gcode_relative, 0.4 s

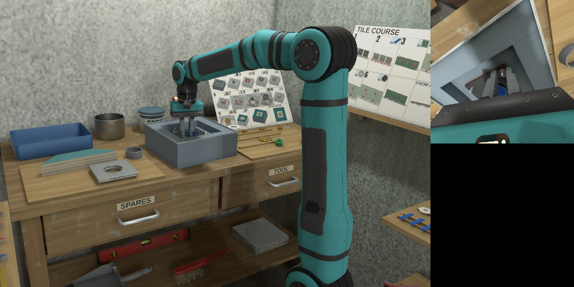R 673 70 85, 0 0 -100, 25 97 0, 18. Camera -466 682 517, 79 -51 -34, -53 -85 3

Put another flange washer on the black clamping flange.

G91 G1 X-0.1 Y0.5 Z-0.3 A-0.2 B-0.3 C0.0 S36.5
